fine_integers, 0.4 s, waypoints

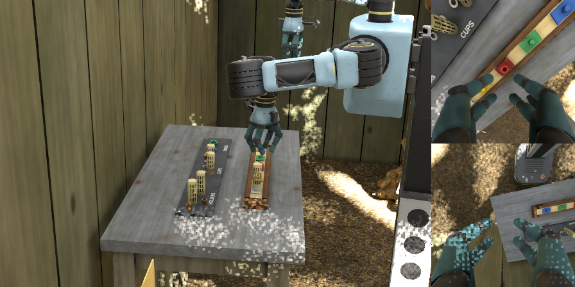R 359 -381 301, 0 0 -100, 0 100 0, 34, tips 19 -25 131, 19 25 131, -19 25 131, -19 -25 131. L 352 28 99, 0 0 -100, -56 -83 0, 31, tips 19 24 132, 19 -23 132, -19 -19 131, -19 18 131. Base. Camera -30 1675 734, 29 -89 -35, -95 -31 1
35868,-38114,30069,-1,-31383,-52,3392,1858,-2500,13128,1857,2512,13122,-1857,2512,13122,-1857,-2514,13123,35163,2807,9929,30005,-9216,13,3136,1865,2436,13206,1857,-2320,13217,-1857,-1883,13088,-1857,1803,13108,0,0,0

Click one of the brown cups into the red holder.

35756,-38066,30106,2,-31388,-45,3381,1858,-2522,13133,1857,2515,13159,-1857,2515,13159,-1857,-2518,13160,36939,8943,17065,30191,-8815,-10,2240,1865,1978,13120,1857,-1920,13117,-1857,-1930,13083,-1857,1860,13126,-26,17,1
